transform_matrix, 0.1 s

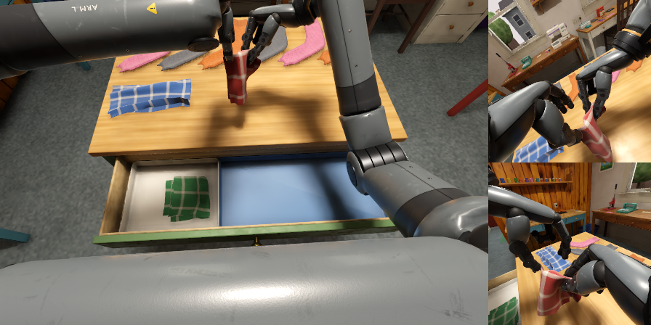R 590 -42 290, -41 51 -76, 77 64 1, 0, tips 17 38 125, 24 52 126, 6 52 125, -14 43 56. L 575 5 327, 1 -14 -99, -100 -4 0, 45, tips 17 -16 124, 26 -77 125, 6 -78 124, -13 -40 67. Base. Head -3 63. Camera 113 -4 658, 45 -3 -89, -6 -100 0
right matrix: -0.485 0.770 -0.415 0.590 0.580 0.638 0.507 -0.042 0.655 0.006 -0.756 0.290; gripper: 0.000; thumb: 0.017 0.038 0.125; index: 0.024 0.052 0.126; middle: 0.006 0.052 0.125; ring: -0.014 0.043 0.056
left matrix: 0.037 -0.999 0.006 0.575 -0.989 -0.037 -0.142 0.005 0.142 -0.001 -0.990 0.327; gripper: 0.045; thumb: 0.017 -0.016 0.124; index: 0.026 -0.077 0.125; middle: 0.006 -0.078 0.124; ring: -0.013 -0.040 0.067
base: 0.000 0.000 0.000
head: -0.059 1.098

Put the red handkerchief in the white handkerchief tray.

right matrix: -0.485 0.770 -0.415 0.590 0.579 0.638 0.507 -0.042 0.655 0.006 -0.756 0.290; thumb: 0.020 0.068 0.112; index: 0.023 0.036 0.119; middle: 0.006 0.039 0.118; ring: -0.013 0.042 0.056
left matrix: 0.037 -0.999 0.006 0.576 -0.989 -0.037 -0.142 0.005 0.142 -0.001 -0.990 0.328; index: 0.026 -0.078 0.125
